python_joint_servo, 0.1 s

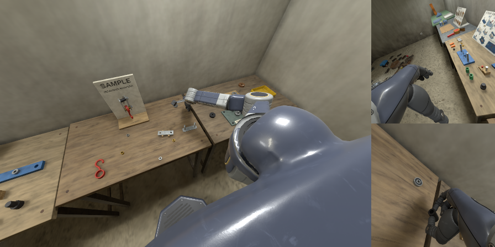R joints 60 69 -103 71 38 -49 53, 578 -423 874, -4 -12 -99, 93 -37 1, 6, tips 18 32 107, 18 60 108, 7 45 63, -10 43 56, -22 42 51. L joints 99 103 -65 119 69 -107 107, 341 479 1214, 25 8 -97, -3 -100 -9, 96, tips 15 12 123, 21 -106 124, 4 -106 125, -13 -107 122, -28 -104 102. Torso joints 654. Base. Head -36 53. Camera 93 -44 1507, 49 -36 -80, -59 -81 0
right.servo_j([1.050, 1.211, -1.803, 1.232, 0.659, -0.861, 0.934])
right.gripper.move(0.006)
right.move_thumb(0.018, 0.032, 0.107)
right.move_index(0.018, 0.060, 0.108)
right.move_middle(0.007, 0.045, 0.063)
right.move_ring(-0.010, 0.043, 0.056)
right.move_little(-0.022, 0.042, 0.051)
left.servo_j([1.723, 1.796, -1.127, 2.085, 1.196, -1.861, 1.860])
left.gripper.move(0.096)
left.move_thumb(0.015, 0.012, 0.123)
left.move_index(0.021, -0.106, 0.124)
left.move_middle(0.004, -0.106, 0.125)
left.move_ring(-0.013, -0.107, 0.122)
left.move_little(-0.028, -0.104, 0.102)
torso.move(0.654)
base.move(0.000, 0.000, 0.000)
head.move(-0.635, 0.920)

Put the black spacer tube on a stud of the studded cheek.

right.servo_j([1.128, 1.171, -1.768, 1.322, 0.643, -0.894, 1.038])
right.gripper.move(0.000)
right.move_thumb(0.018, 0.035, 0.105)
right.move_index(0.019, 0.055, 0.105)
right.move_middle(0.007, 0.044, 0.063)
right.move_little(-0.021, 0.041, 0.051)
